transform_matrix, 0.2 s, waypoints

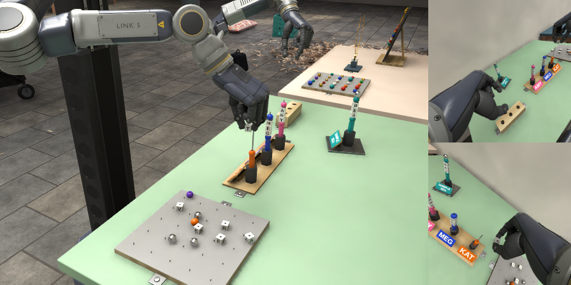R 529 -152 162, -3 14 -99, 98 17 0, 4, tips 15 32 124, 16 58 126, 7 43 72, -10 40 64, -21 39 58. L 451 302 205, 1 -41 -91, -93 33 -15, 18, tips 15 -23 124, 15 -71 126, 6 -43 74, -10 -40 66, -21 -39 59. Base. Camera 824 -792 487, -45 76 -47, 86 51 0
right matrix: -0.172 0.985 -0.026 0.529 0.975 0.174 0.135 -0.152 0.138 -0.002 -0.990 0.162; gripper: 0.004; thumb: 0.015 0.032 0.124; index: 0.016 0.058 0.126; middle: 0.007 0.043 0.072; ring: -0.010 0.040 0.064; little: -0.021 0.039 0.058
left matrix: -0.359 -0.933 0.006 0.451 -0.852 0.325 -0.411 0.302 0.382 -0.153 -0.912 0.205; gripper: 0.018; thumb: 0.015 -0.023 0.124; index: 0.015 -0.071 0.126; middle: 0.006 -0.043 0.074; ring: -0.010 -0.040 0.066; little: -0.021 -0.039 0.059
base: 0.000 0.000 0.000

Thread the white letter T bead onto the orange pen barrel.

right matrix: -0.176 0.984 -0.029 0.527 0.974 0.178 0.139 -0.129 0.142 -0.003 -0.990 0.165; gripper: 0.000; thumb: 0.015 0.034 0.123; index: 0.016 0.055 0.125
left matrix: -0.359 -0.933 0.006 0.451 -0.851 0.325 -0.412 0.302 0.382 -0.153 -0.911 0.205; index: 0.015 -0.070 0.125; little: -0.021 -0.039 0.060
